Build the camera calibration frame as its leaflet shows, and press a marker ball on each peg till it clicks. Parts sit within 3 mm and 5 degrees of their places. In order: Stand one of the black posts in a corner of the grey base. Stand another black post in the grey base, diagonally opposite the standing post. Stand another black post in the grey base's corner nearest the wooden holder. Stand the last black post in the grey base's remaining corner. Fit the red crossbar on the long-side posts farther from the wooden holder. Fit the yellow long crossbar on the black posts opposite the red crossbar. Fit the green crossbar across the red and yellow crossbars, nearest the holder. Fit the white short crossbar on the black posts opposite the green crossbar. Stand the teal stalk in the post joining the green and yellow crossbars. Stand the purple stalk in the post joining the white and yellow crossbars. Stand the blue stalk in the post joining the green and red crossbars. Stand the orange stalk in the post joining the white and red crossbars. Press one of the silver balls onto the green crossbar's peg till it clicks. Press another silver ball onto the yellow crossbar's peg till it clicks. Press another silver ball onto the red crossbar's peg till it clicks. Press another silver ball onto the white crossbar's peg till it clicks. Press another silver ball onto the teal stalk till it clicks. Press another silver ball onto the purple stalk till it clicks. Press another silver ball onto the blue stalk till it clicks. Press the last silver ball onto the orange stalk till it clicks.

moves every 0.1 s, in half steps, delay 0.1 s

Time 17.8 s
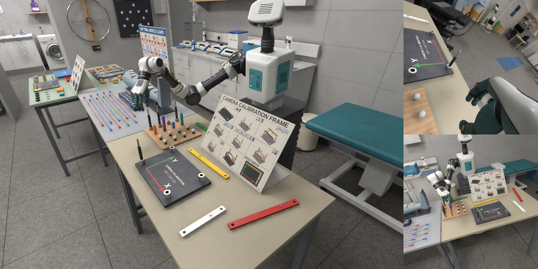C530 R421612521499600496463496407036t515521624i523572625m506572625r490540566l478539560e482617569

R498504591500506500500
R499514564500506500500
R500520535
R501524514
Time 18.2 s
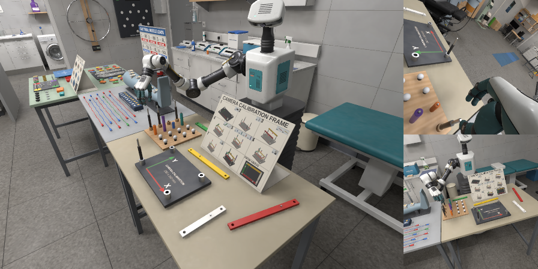C530 R419613539498600496459496409036t515521624i523572625m506572625r490540566l478539560e484615593

R501518504
R502510500
hold
hold
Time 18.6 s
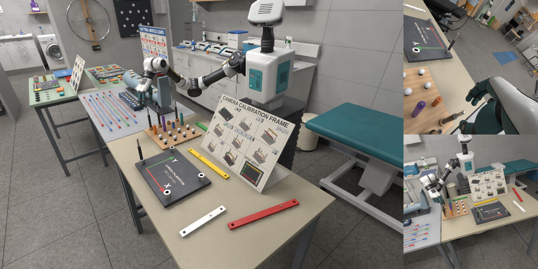C530 R419618541498600496458496409036t515521624i523572625m506572625r490540566l478539560e486616596

hold
R504516499t500503500i500499500m500499500
R502540500t500509499i500496499m500496499r500500498l501500499
R502564500t500503500i500498500m500499500r501500500l501500500
R502574500t500508498i500495499m500496499r500500498l501500498
